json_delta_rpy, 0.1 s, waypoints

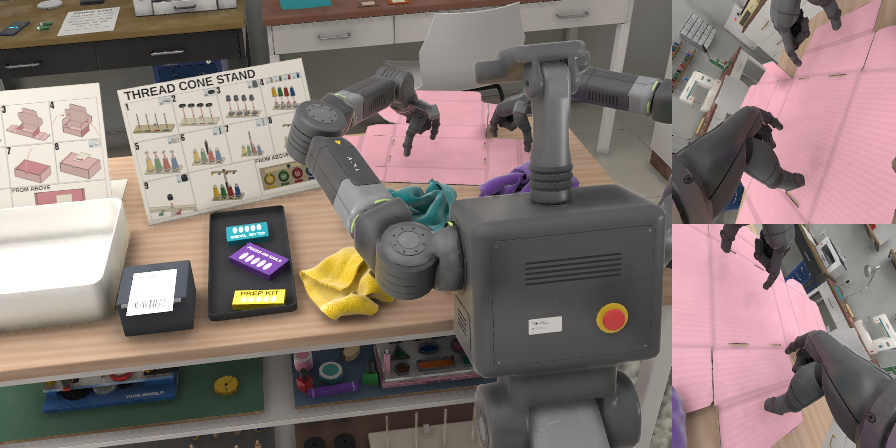R 693 -135 36, 13 -10 -99, 81 59 5, 55, tips 15 0 124, 15 95 125, 6 44 75, -10 41 66, -22 39 60. L 718 77 37, 16 7 -98, -62 79 -4, 55, tips 17 0 124, 15 -95 125, 6 -44 74, -10 -40 66, -21 -39 59. Base. Camera -812 390 856, 83 -5 -56, -10 -99 -5

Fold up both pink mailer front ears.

{"right": {"position": {"x": -17.5, "y": 12.6, "z": 1.0}, "rotation": {"roll": -0.4, "pitch": 2.2, "yaw": -8.5}, "grip": 0.66, "thumb": {"thumb_x": -0.3, "thumb_y": -6.4, "thumb_z": 0.0}, "index": {"index_x": 0.0, "index_y": 5.5, "index_z": 0.1}, "middle": {"middle_x": -0.2, "middle_y": 0.0, "middle_z": -0.5}, "ring": {"ring_x": -0.1, "ring_y": -0.9, "ring_z": -0.3}, "little": {"little_x": 0.3, "little_y": 0.7, "little_z": -0.4}}, "left": {"position": {"x": -6.7, "y": 19.9, "z": 1.1}, "rotation": {"roll": 0.3, "pitch": 1.6, "yaw": -2.0}, "grip": 0.63, "thumb": {"thumb_x": -1.8, "thumb_y": 4.8, "thumb_z": 0.0}, "index": {"index_x": 0.1, "index_y": -4.5, "index_z": 0.1}, "middle": {"middle_x": 0.0, "middle_y": 0.0, "middle_z": -0.6}, "ring": {"ring_x": -0.2, "ring_y": 0.5, "ring_z": -0.2}, "little": {"little_x": 0.3, "little_y": 0.0, "little_z": -1.0}}, "base": {"forward": 0.3, "left": -0.4, "turn_left": 0.0}}
